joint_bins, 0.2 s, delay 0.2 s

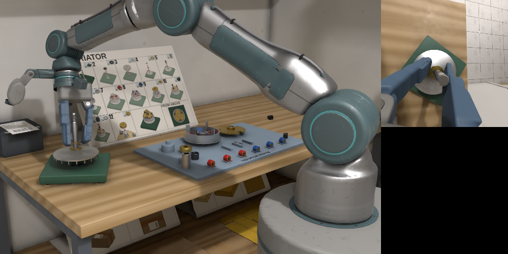R joints -17 54 57 19 87 30, 624 259 91, -39 22 -90, 31 94 10, 29. Torso joints 107. Base. Camera -404 795 460, 71 -65 -28, -68 -74 1

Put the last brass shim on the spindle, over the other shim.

128 128 128 129 128 127 75 128 128 128 128
